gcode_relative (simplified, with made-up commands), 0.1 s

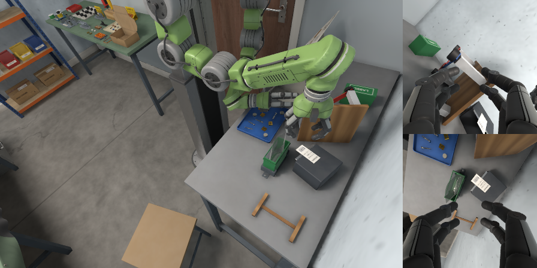R 499 -153 261, 0 0 -100, 89 46 0, 43, tips 18 -29 146, 18 29 146, -18 29 146, -18 -29 146. L 384 46 164, 90 44 9, 22 -62 75, 39, tips 19 28 146, 18 -27 146, -18 -27 146, -18 28 146. Base. Camera 601 -597 817, -51 36 -78, 74 65 -18

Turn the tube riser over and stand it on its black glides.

T1 G91 G1 X0.0 Y0.0 Z0.0 A0.0 B0.0 C0.0 S42.5
T2 G91 G1 X0.5 Y-1.6 Z0.1 A6.3 B3.7 C1.9 S38.6
